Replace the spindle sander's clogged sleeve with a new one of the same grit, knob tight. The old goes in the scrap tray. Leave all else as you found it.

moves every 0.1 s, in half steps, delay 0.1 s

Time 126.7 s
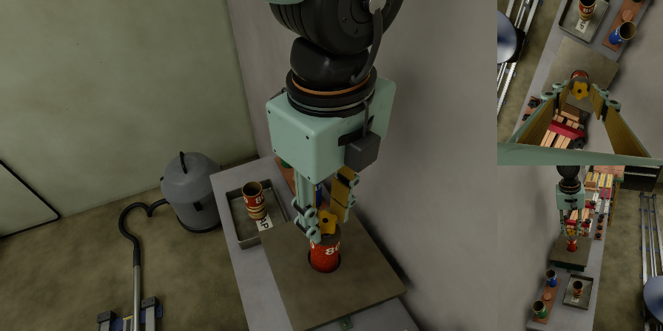C544 R515603317500600500578500562049e426451277

R500500500500416500500
R500500500500418500500
R500500500500418500500
R500500500500416500500
R500500500500416500500
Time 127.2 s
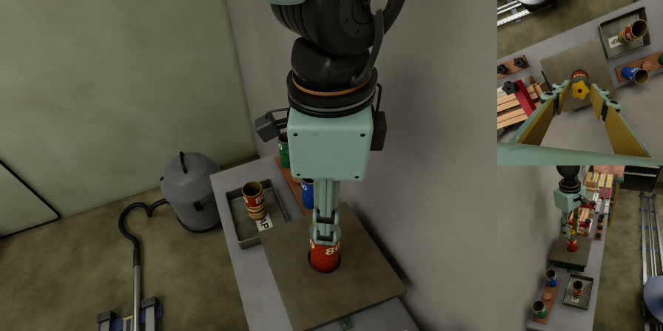C544 R515603317500600500514500599049e426451277

R501500498498416499500
R500500500498416499500
R500500500500418500500
R500500500500418500500
R500500500500416500500
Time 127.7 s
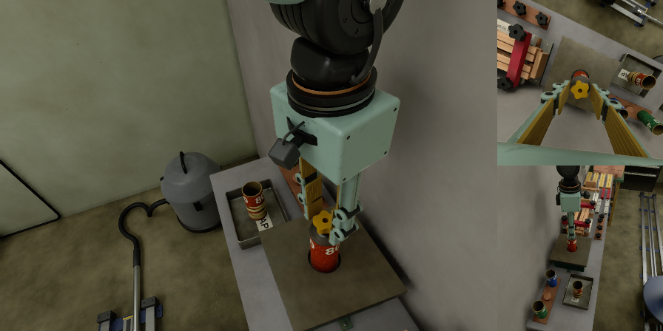C544 R515603317500600500441500581049e426451277

R499500502500416500500
R500500500500416500500
R501500498500416500500
R500498500500416500500
R500500500500416500500
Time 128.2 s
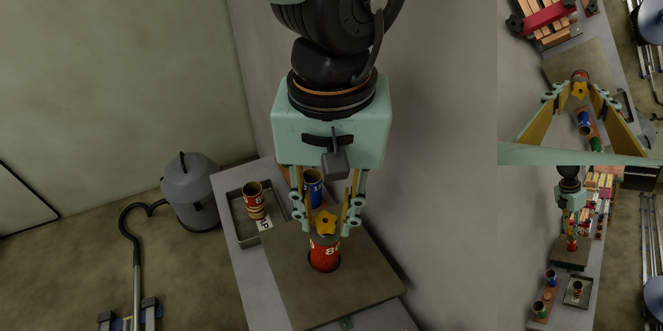C544 R515603317500600500401500517049e426451277

R500500500500418500500
R500500500500418500500
R500500500500416500500
R500500500500416500500
R500500500500416500500
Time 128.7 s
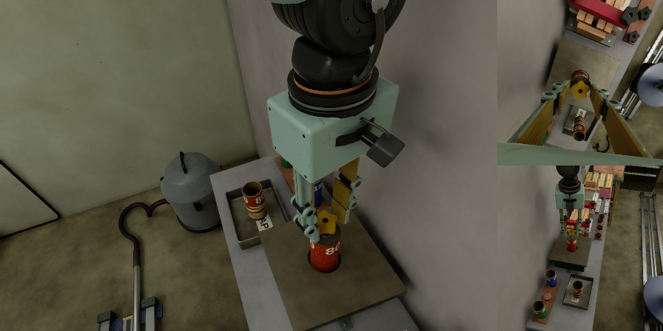C544 R515603317500600500417500444049e426451277

R500500500500416500500
R500500500500418500500
R500500500500418500500
R500500500500416500500
R500500500501418498500
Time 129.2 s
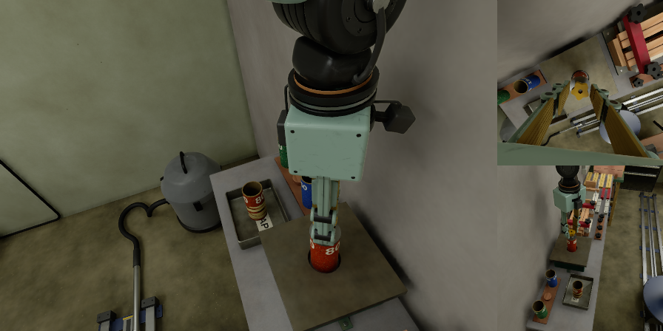C544 R515603317500600500479500402049e427451277

R500500500501430498500
R500500500500446500500
R500500500500470500500
R500500500500490500500
hold
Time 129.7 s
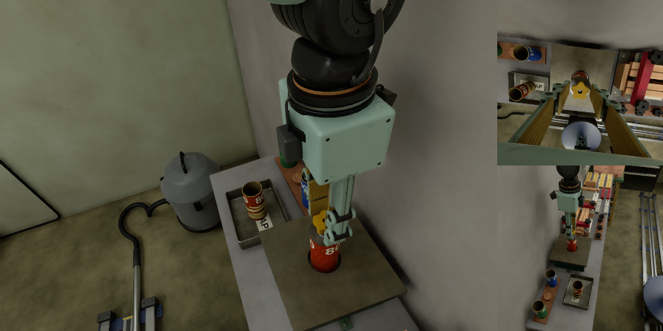C544 R515603317500600500527500404049e426451277

R502500501500502500483
hold
R500500500500500500500
hold
hold
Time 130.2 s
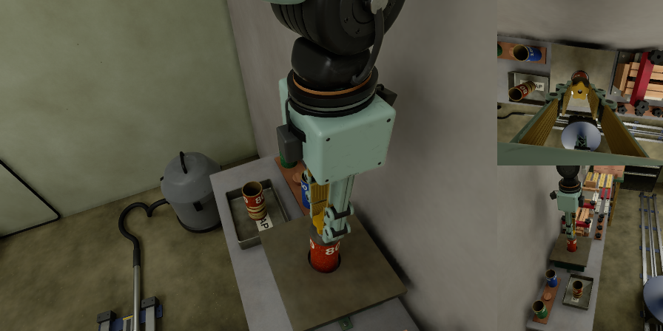C544 R515603317500600500526500404037e426451277

hold
R500500500500506500500
R500500500500524500500
R500500500500546500500
R500500500500566500500
R500500500500578500500
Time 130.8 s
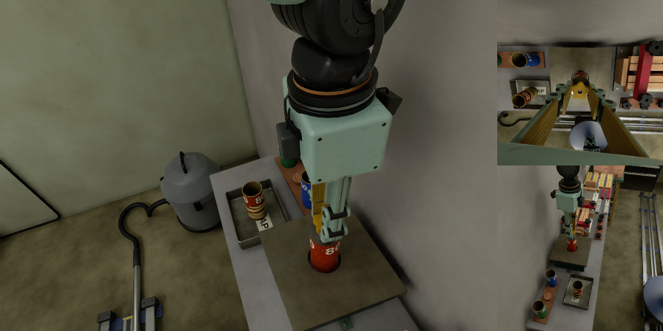C544 R515603317500600500510500400036e426451277

R500500500500582500500
R499500502500584500500
R499500502500584500500
R499500502500584500500
R499500502500584500500
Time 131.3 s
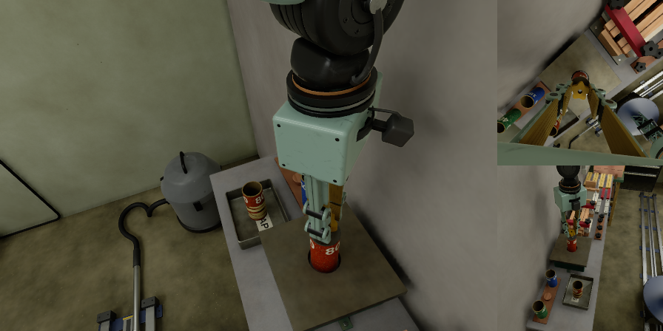C544 R515603317500600500440500420036e426451277

R499500502500584500500
R501500503500584500500
R501500503500584500500
R501500503500582500500
R501500503500582500500
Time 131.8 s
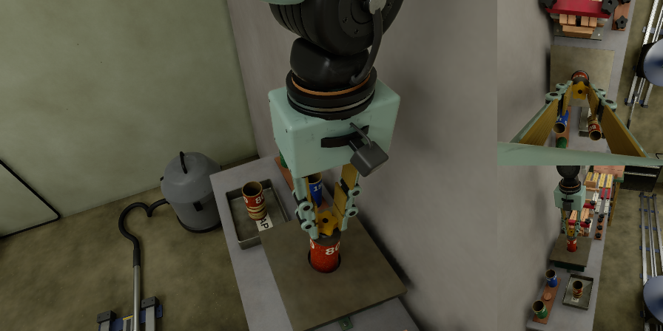C544 R515603316500600500401500484036e426451277

R503500504500584500500
R503500504500584500500
R503500504500584500500
R503500504503584499500
R504500502501584498500
